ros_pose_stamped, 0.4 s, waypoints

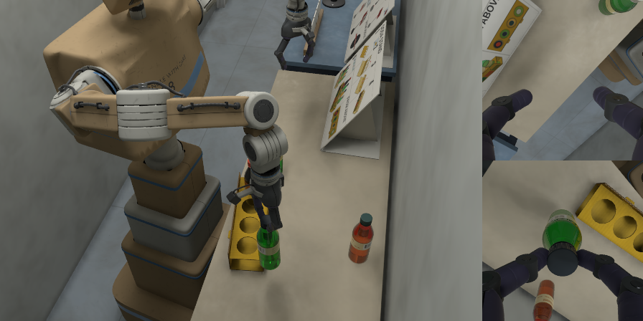R 459 -251 1051, 0 -1 -100, -77 64 0, 21, tips 0 -19 145, 0 19 146. L 329 299 1094, 0 -1 -100, -63 -78 1, 58, tips 0 37 146, 0 -37 147. Base. Camera 713 -853 1916, -32 62 -72, 91 41 -5
right_pose: {position: {x: 0.4594, y: -0.2512, z: 1.0515}, orientation: {x: 0.425, y: -0.905, z: 0.003, w: 0.001}}
right_gripper: {position: 0.0214}
right_thumb: {thumb_x: 0.0000, thumb_y: -0.0194, thumb_z: 0.1454}
right_index: {index_x: 0.0000, index_y: 0.0186, index_z: 0.1462}
left_pose: {position: {x: 0.3289, y: 0.2989, z: 1.0941}, orientation: {x: 0.943, y: -0.334, z: 0.002, w: 0.004}}
left_gripper: {position: 0.0577}
left_thumb: {thumb_x: 0.0000, thumb_y: 0.0373, thumb_z: 0.1459}
left_index: {index_x: 0.0000, index_y: -0.0370, index_z: 0.1468}
base: {forward: 0.0000, left: 0.0000, turn_left: 0.000}

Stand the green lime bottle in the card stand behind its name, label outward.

right_pose: {position: {x: 0.4602, y: -0.2618, z: 1.0488}, orientation: {x: 0.424, y: -0.906, z: -0.001, w: 0.000}}
right_gripper: {position: 0.0068}
right_thumb: {thumb_x: 0.0000, thumb_y: 0.0070, thumb_z: 0.1322}
right_index: {index_x: 0.0000, index_y: -0.0203, index_z: 0.1243}
left_pose: {position: {x: 0.3300, y: 0.2882, z: 1.0964}, orientation: {x: 0.942, y: -0.334, z: -0.001, w: -0.001}}
left_gripper: {position: 0.0576}
left_thumb: {thumb_x: 0.0000, thumb_y: 0.0372, thumb_z: 0.1459}
left_index: {index_x: 0.0000, index_y: -0.0378, index_z: 0.1467}
base: {forward: 0.0000, left: 0.0008, turn_left: 0.002}
